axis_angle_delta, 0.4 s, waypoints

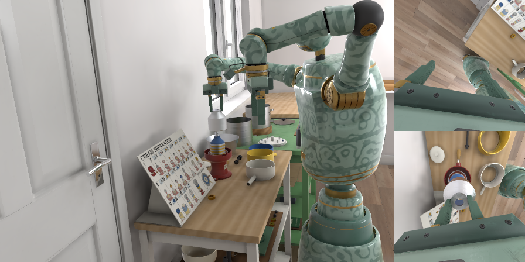R 489 -259 334, 0 0 -100, -100 8 0, 37. L 390 380 424, 0 0 -100, 0 -100 0, 110. Base. Camera 554 1473 662, 2 -97 -24, -100 0 -8

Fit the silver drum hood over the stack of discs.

right position: 0.8 -0.7 -4.9; rotation: -0.49 -0.07 -0.87 0.2; gripper: 2.7
left position: 0.0 0.0 0.0; rotation: -0.07 0.98 0.18 0.1
base: 0.0 -0.1 0.0
